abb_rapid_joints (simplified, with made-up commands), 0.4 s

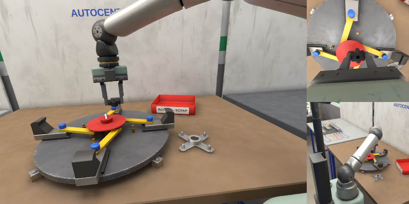R joints -16 58 51 69 -44 73 -123, 521 431 138, 0 0 -100, 14 -99 0, 42. Torso joints 554. Camera -4 332 287, 95 -8 -30, -9 -99 -5
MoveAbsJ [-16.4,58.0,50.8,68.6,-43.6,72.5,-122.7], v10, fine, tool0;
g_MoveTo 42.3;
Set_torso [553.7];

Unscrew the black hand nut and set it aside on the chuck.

MoveAbsJ [-10.2,62.2,50.6,64.4,-45.6,72.0,-131.1], v300, fine, tool0;
g_MoveTo 32.5;
